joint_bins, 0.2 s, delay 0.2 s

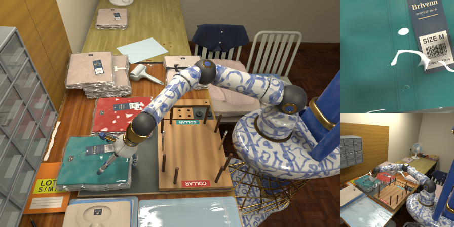R joints 28 81 81 78 75 -68 4, 731 73 69, 47 -7 -88, -57 -78 -24, 142, tips 0 -82 147, 71 41 147, -71 41 147. Torso joints 499. Base. Camera 609 549 856, -12 -66 -74, -99 11 5

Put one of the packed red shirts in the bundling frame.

140 120 137 137 136 121 121 255 128 128 128 128 128 128 126 129 127 127 128 128 128
